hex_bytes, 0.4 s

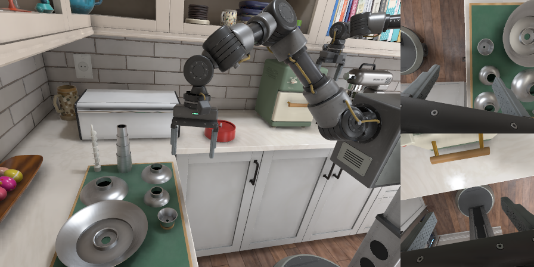R 624 195 1102, 0 100 0, 97 0 25, 110. L 7 313 524, 0 98 -19, -100 1 4, 90. Camera 532, 4 44 90, 100 -8 0

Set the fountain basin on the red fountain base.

800800800800800800000988B04AC27249EDAA82E9
